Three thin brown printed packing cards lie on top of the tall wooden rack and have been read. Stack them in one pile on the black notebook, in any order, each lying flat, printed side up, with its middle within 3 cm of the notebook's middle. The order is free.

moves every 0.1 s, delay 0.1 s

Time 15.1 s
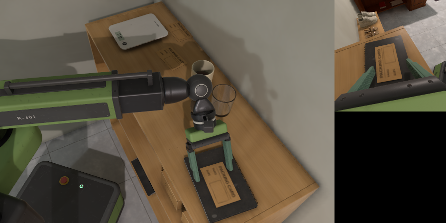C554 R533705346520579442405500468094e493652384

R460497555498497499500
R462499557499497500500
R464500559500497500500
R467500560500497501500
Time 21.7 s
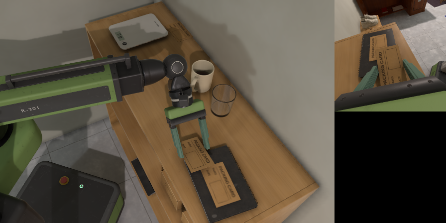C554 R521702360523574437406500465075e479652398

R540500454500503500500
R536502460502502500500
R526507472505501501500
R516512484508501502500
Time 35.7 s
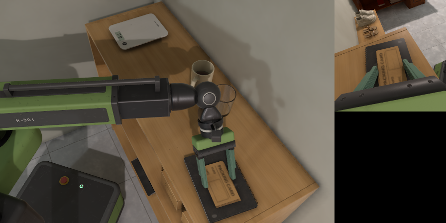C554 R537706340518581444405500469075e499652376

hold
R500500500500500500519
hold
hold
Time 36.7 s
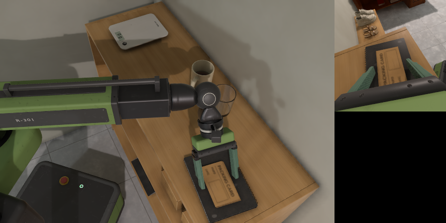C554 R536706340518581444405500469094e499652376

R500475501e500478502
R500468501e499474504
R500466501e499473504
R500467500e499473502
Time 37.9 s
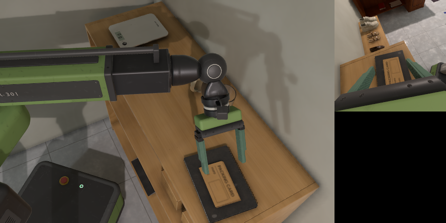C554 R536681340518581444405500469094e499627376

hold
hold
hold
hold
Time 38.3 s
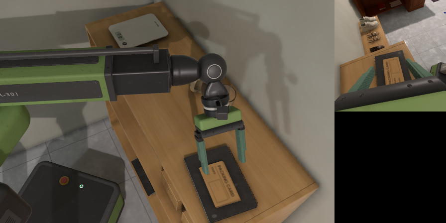C554 R536681340518581444405500469094e499627376

hold
hold
hold
hold
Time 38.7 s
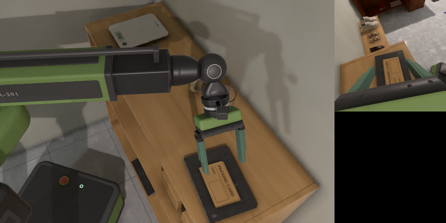C554 R536681340518581444405500469094e499627376

done
